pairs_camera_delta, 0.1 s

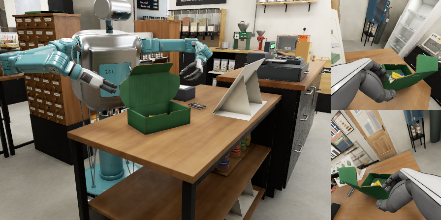R -233 -108 1100, 49 16 86, 70 51 -49, 35, tips 15 22 124, 21 72 126, 4 72 125. L 96 -175 1336, -85 51 -14, -44 -54 72, 35, tips 15 -22 124, 21 -72 125, 4 -72 125. Base. Camera 425, 0 -95 -30

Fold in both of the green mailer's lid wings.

R: position x=+6 y=+9 z=-5 rotation rx=-4.9 ry=-6.6 rz=-5.8 grip=+1 thumb thumb_x=+0 thumb_y=+0 thumb_z=+0 index index_x=+0 index_y=+0 index_z=+0 middle middle_x=+0 middle_y=+0 middle_z=+0 | L: position x=+3 y=+7 z=-1 rotation rx=-4.9 ry=+7.4 rz=-2.0 grip=+1 thumb thumb_x=+0 thumb_y=+0 thumb_z=+0 index index_x=+0 index_y=+0 index_z=+1 middle middle_x=+0 middle_y=+0 middle_z=+0 | base forward=+0 left=+0 turn_left=+0.0
